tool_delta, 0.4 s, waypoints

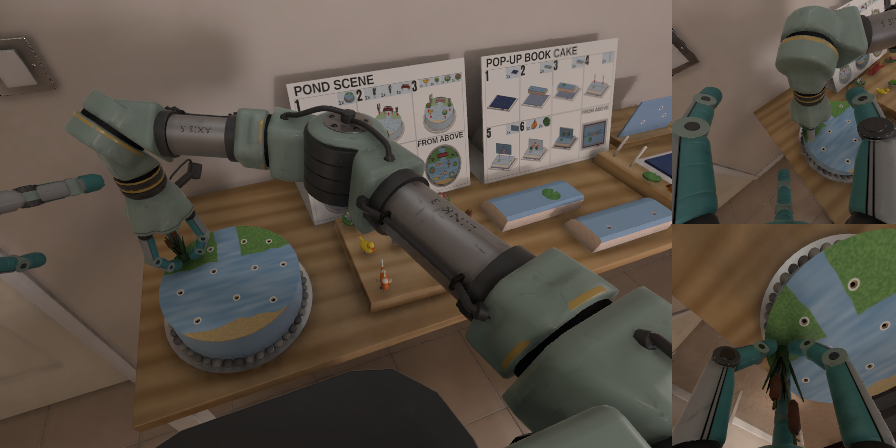R -260 448 357, 3 100 0, 63 -2 -78, 18, tips 0 -18 147, 12 7 147, -17 9 146. L -334 243 273, 19 46 86, 96 -28 -6, 142, tips 0 82 147, 71 -41 147, -71 -41 147. Base. Head -19 46. Camera 550, 0 72 69, 100 0 0

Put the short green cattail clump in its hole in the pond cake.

R500500500500500500526t500488500i514508500m489507500 L500501500500500500500 B500500500
